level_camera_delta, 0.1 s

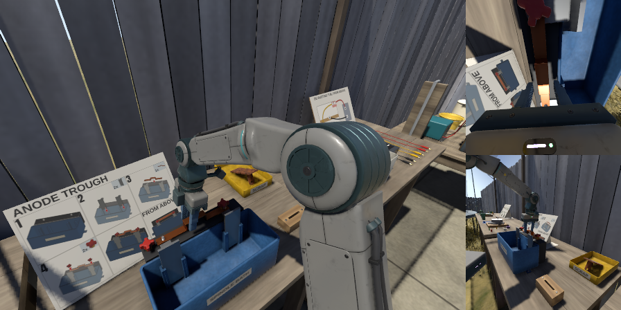R -129 500 436, -14 98 -11, 58 -1 -81, 42. Base. Camera 657, 0 53 85, 100 0 0

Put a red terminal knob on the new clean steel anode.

R501492501500500500500 B500500500
